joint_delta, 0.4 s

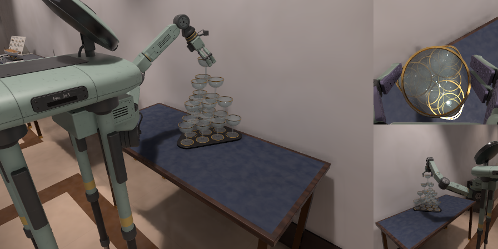R joints -53 108 54 69 80 94 4, 841 94 442, 50 -29 -82, -50 -86 0, 106. Torso joints 584. Base. Camera -186 -748 714, 64 63 -44, 69 -72 -3

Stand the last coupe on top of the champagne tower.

R517530496451492518515500
